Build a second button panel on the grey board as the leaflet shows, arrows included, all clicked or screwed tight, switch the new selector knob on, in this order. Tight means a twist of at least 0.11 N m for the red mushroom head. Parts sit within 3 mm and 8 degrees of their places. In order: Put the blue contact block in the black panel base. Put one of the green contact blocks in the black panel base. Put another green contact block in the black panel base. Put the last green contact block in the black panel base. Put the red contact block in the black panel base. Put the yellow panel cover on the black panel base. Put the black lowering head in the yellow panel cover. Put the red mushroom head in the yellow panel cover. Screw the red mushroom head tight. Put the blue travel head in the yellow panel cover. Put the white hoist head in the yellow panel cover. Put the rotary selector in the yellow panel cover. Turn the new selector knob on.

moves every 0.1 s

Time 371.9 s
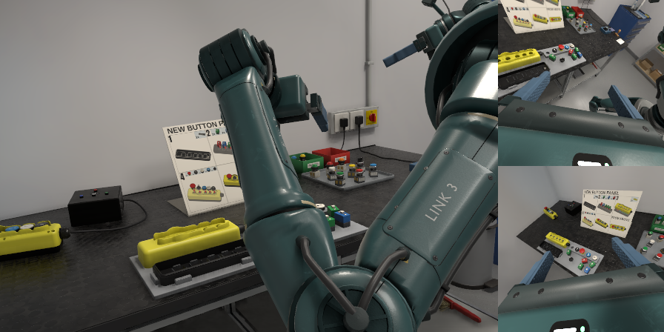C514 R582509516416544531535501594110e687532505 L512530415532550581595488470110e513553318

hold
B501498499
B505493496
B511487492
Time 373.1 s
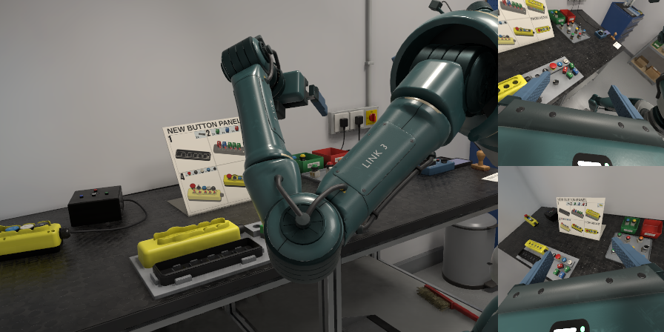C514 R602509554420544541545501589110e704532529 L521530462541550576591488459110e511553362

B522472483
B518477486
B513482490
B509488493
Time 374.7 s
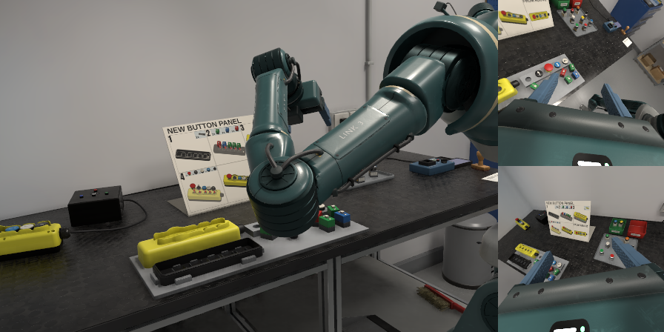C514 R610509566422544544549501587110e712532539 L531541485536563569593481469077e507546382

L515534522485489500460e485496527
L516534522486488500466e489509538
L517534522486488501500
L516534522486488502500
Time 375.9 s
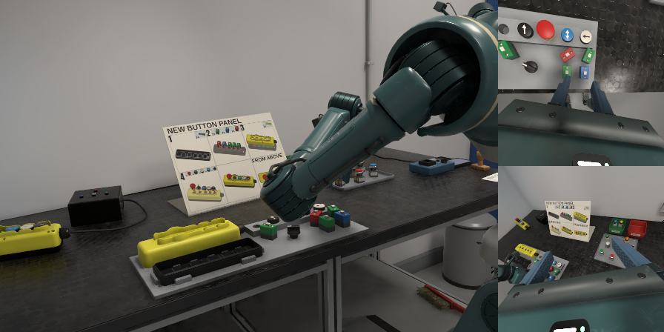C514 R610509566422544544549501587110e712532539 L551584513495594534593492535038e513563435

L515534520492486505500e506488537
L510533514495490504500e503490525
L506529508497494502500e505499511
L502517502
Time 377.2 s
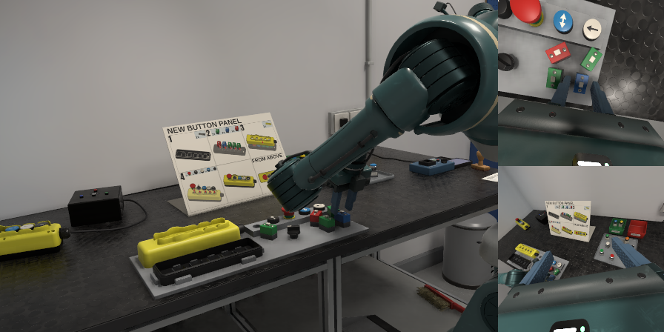C514 R610509566421544544549501587110e712532539 L553605519485595527588500548038e517562444

L500518500
L500511500
hold
hold
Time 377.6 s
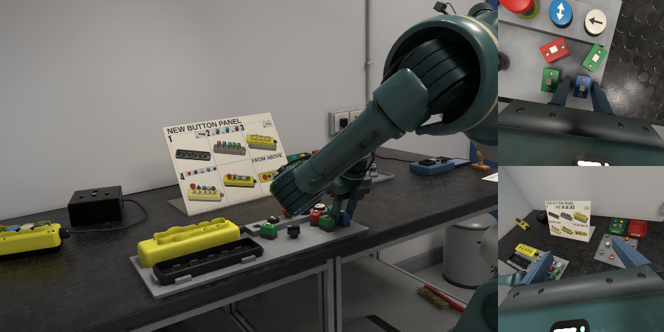C514 R610509566421544544549501587110e712532539 L553609519485595527588500547038e518564443

L500500500500500500474
hold
hold
hold
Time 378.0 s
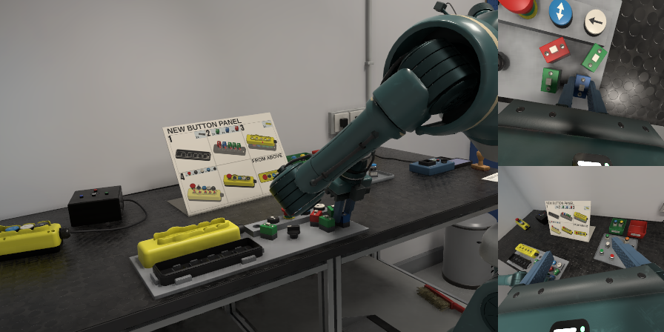C514 R610509566421544544549501587110e712532539 L553609519485595527588500547023e518564443

hold
hold
L500487500
L497475499
L485470492
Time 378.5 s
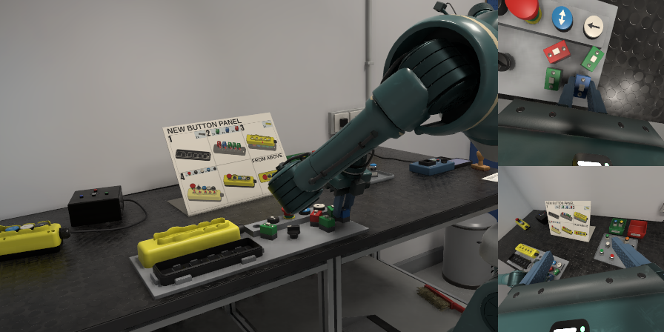C514 R610509566421544544549501587110e712532539 L553604519485595528588500547023e517562444

L472474484
L461484478
L456496474
L453501473
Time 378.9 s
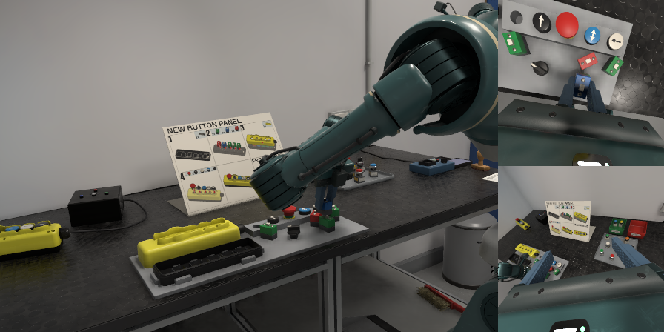C514 R610509566421544544549501587110e712532539 L538597511485595527588500547023e507556432

L453502473
L453501473
L453502473
L453501473
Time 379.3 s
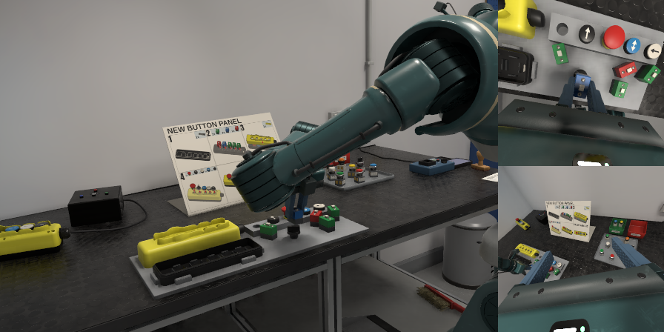C514 R610509566421544544549501587110e712532539 L518598500486595527588500547023e501549414

L453501473500499501500
L454501473
L454502473
L453501473
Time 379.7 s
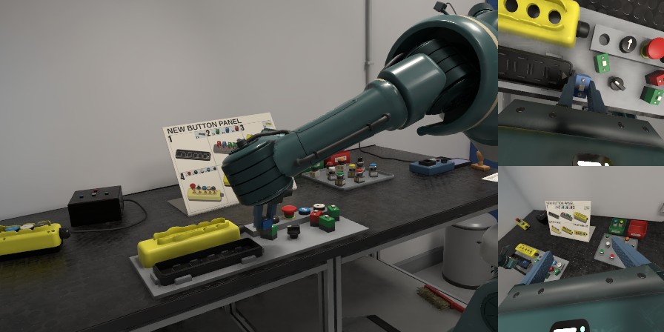C514 R610509566421544544549501587110e712532539 L498598489485595527588500548023e499541399

L452501472
L453501473
L453501473
L453501473
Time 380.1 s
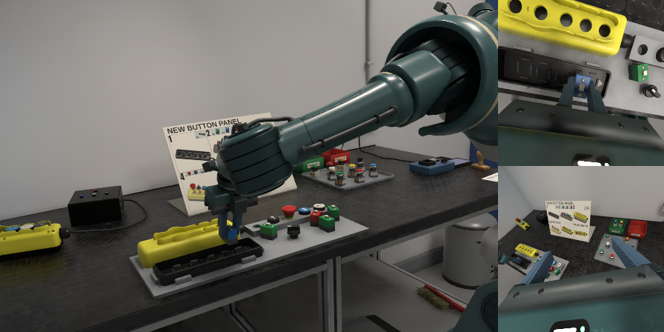C514 R610509566421544544549501587110e712532539 L478599478485595527588500548023e499535390

L455502474
L465507479
L476511485
L488509493
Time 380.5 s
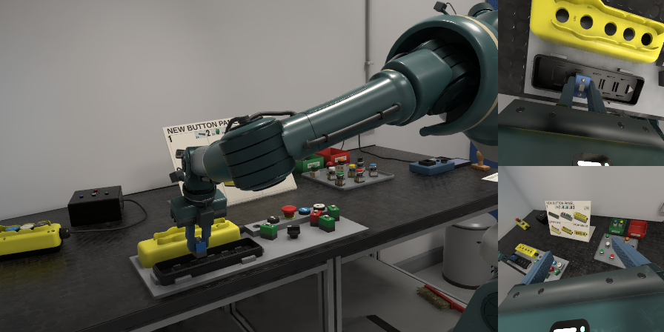C514 R610509566421544544549501587110e712532539 L462601469485595527588500548023e500533387

hold
hold
hold
hold
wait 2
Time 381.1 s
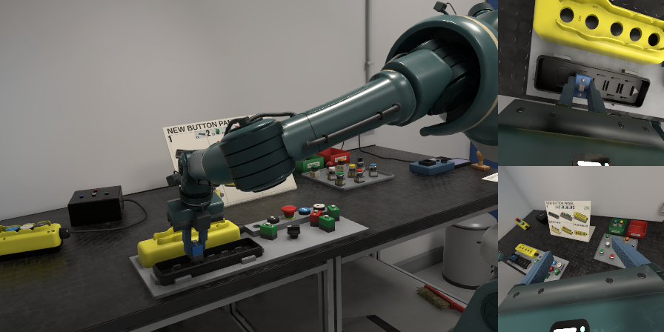C514 R610509566421544544549501587110e712532539 L461602469485595527588500548023e500533387

L500507501
L500514503500500499500
L501517502
L501517501
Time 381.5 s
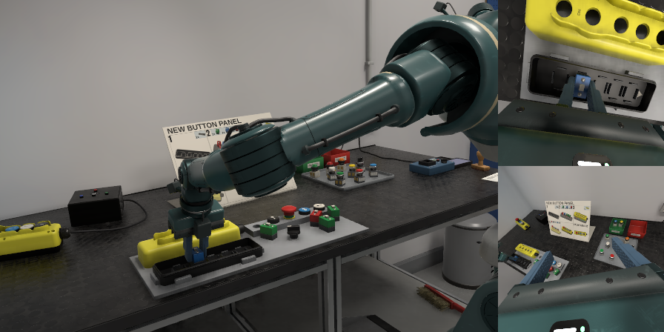C514 R610509566421544544549501587110e712532539 L461608470486595527588499548023e500535389

L500517500
L500518500
L500519500
hold
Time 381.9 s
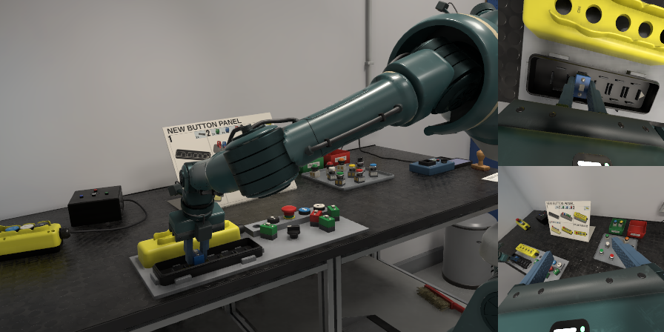C514 R611509566421543544549501587110e712532539 L461608470485595527588500548023e500536390

L500513500
L500507500
L500500500
L500495500
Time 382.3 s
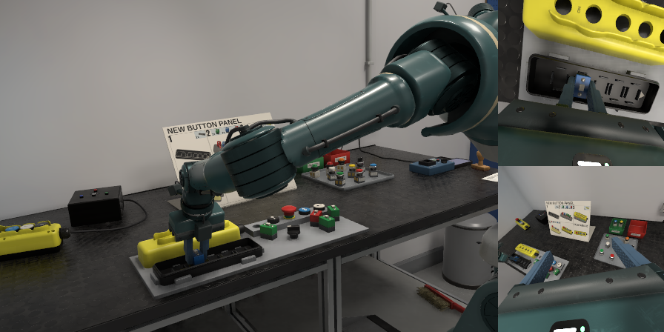C514 R610509566421544544549501587110e712532539 L461608470485595527588500548023e500536389

L500494500
L500494501500500500500
hold
hold
hold
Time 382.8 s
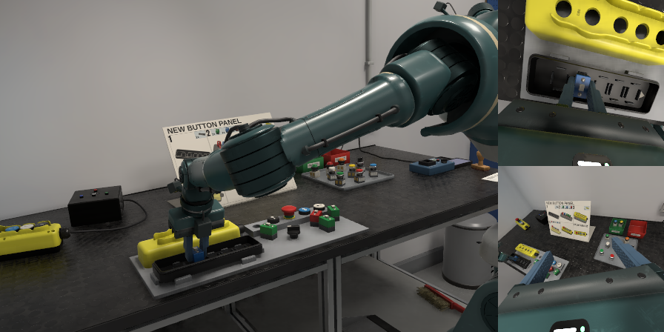C514 R610509566422544544549501587110e712532539 L461607470486595527588500548023e500535389

L500503500
L500506500500500500510
L500505500500500500505
hold
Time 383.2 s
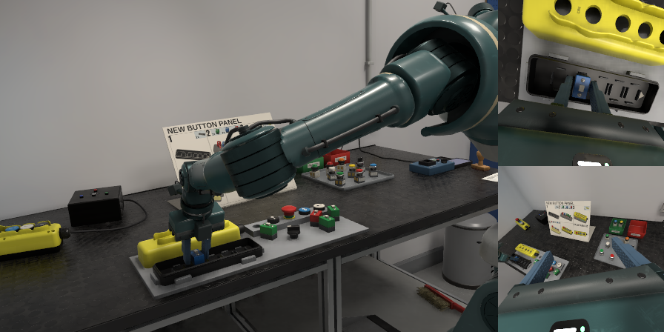C514 R610509566421544544549501587110e712532539 L461608470485595527588500548028e500536389

hold
hold
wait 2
L500488500
L501475501
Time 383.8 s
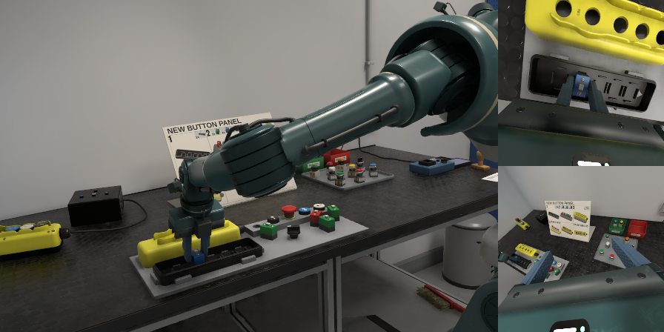C514 R610509566422544544549501587110e712532539 L461605470485595527588500548028e500535389

L508464508500498500500
L517464516500495500509e496490502
L527477525500492500500
L535493531500490500500
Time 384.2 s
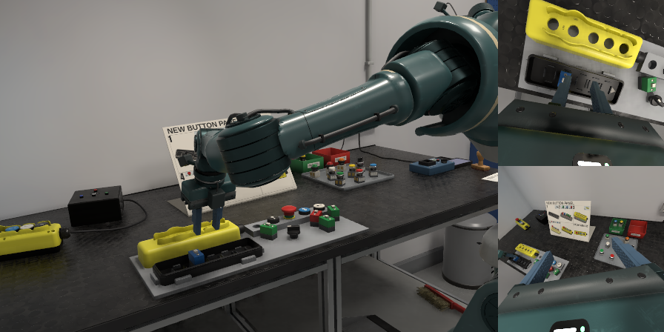C514 R610509566421544544549501587110e712532539 L470593477483595525583500555037e498532390

L539503535500489500500
L539505536500488500500
L539505536500488500500
L539505535500488500500
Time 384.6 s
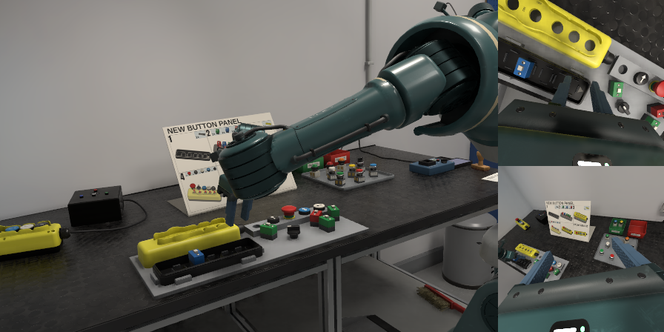C514 R610509566422544544549501587110e712532539 L487595492478595522572500569037e498540402

L539505535501489500500
L538506534501489500500
L530510527501491501500
L520513518500494501500
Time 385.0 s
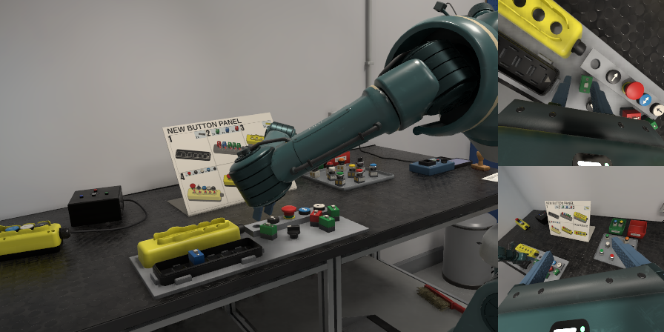C514 R610509567422544544549501587110e712532539 L501598504475595520562500579037e501549418

L511510508500497500500
hold
hold
hold
hold
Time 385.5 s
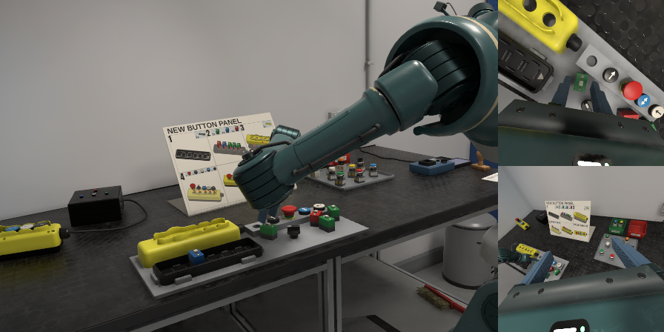C514 R610509566421544544549501587110e712532539 L503600505474595520560500580037e502551421

L500509501
L501518501
L501522500
L501520500
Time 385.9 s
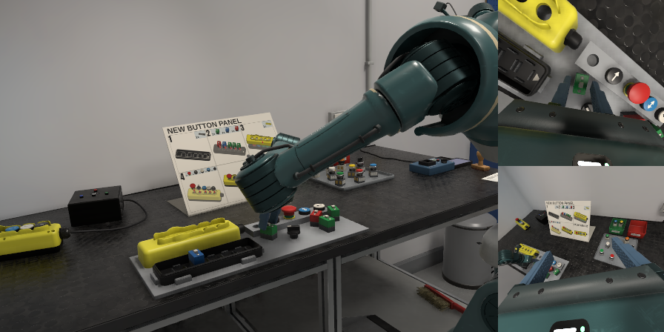C514 R610509566421544544549501587110e712532539 L503606506474595520561500580037e503553421

L500513500
hold
hold
L500500500500500500475
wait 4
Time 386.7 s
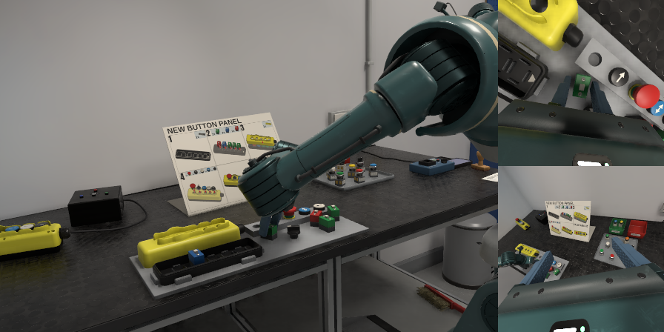C514 R610509566421544544549501587110e712532539 L503609506474595520561500580037e504554421

hold
hold
hold
hold
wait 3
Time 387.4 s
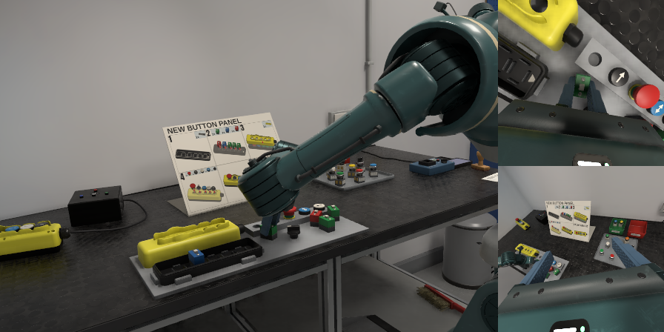C514 R610509566421544544549501587110e712532539 L503609506474595520561500580023e504554421

L500488500
L498478498
L488476488500504499500
L476482477500509499500
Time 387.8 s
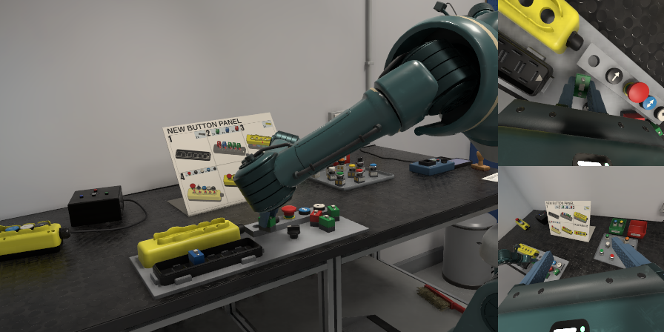C514 R610509567421544544549501587110e712532539 L501602504475595520562500578023e502551419

L468490469500512500500
L466496466499513500500e493476461
L465499465499513500500
L464498465500513500500
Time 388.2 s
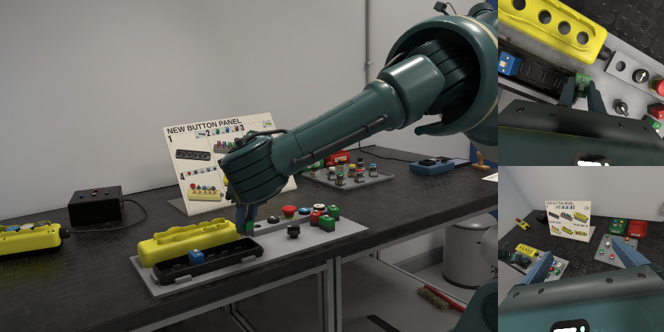C514 R610509566421544544549501587110e712532539 L487599490479595524575500566023e498541402

L465499464500514500500
L466499466501513500500
L473505473500510500500
L482509482500507501500
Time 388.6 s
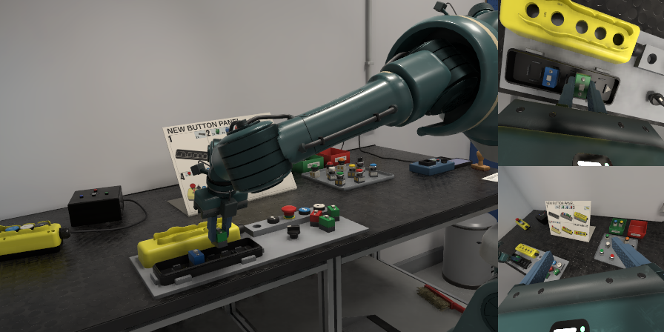C514 R610509566421544544549501587110e712532539 L473600477484595528586499551023e499534390

L491508491
hold
L500500500500500500500
hold
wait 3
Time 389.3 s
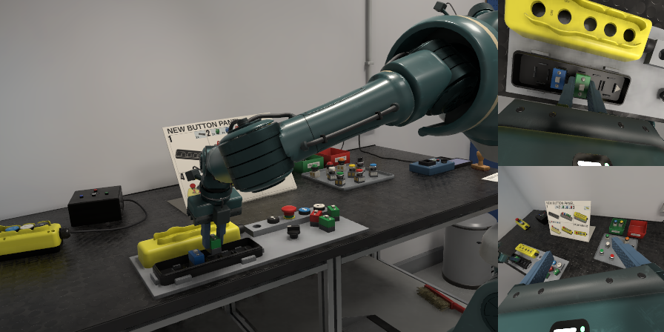C514 R610509566421544544549501587110e712532539 L471602475484595528588500548023e499534389

L500507500
L501515500
L501519500
L501518500
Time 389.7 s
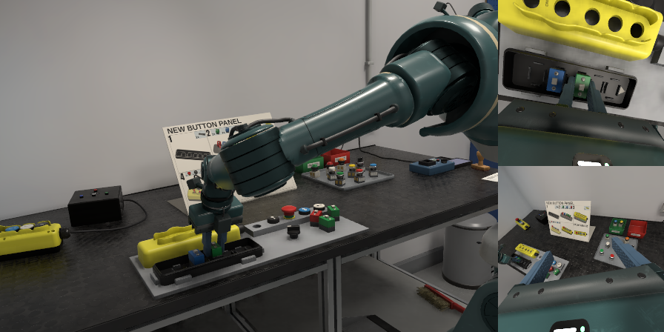C514 R610509566421544544549501587110e712532539 L471608475485595528588500548023e499535390

L500517499
L501518499
L501519500
L501518500
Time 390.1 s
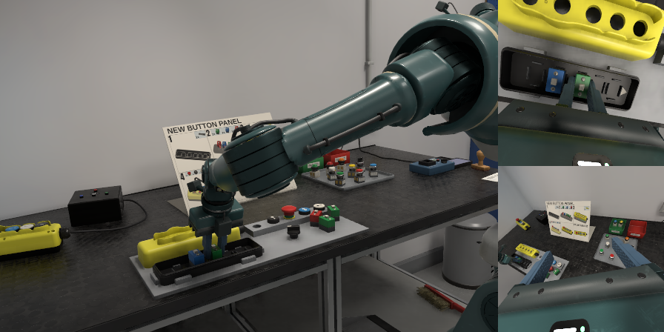C514 R611509566421543544549501587110e712532539 L471608475484594529587500548023e500536390

L501513500
L501507500
L500500500
L500495500
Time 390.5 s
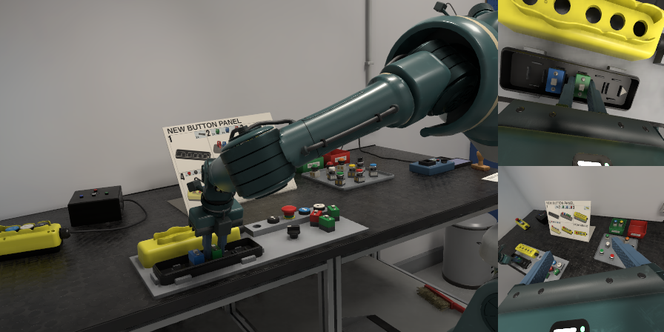C514 R610509566421544544549501587110e712532539 L471608475484595528588500548023e500536390

L500494500
hold
L500497500
hold
